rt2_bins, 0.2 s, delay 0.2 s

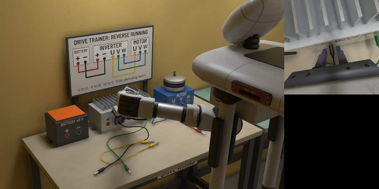R 867 82 59, 49 -1 -87, -1 -100 1, 32. Base. Camera -596 982 942, 75 -53 -39, -58 -82 1

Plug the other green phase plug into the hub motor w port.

0 121 128 140 128 128 128 182 128 128 128
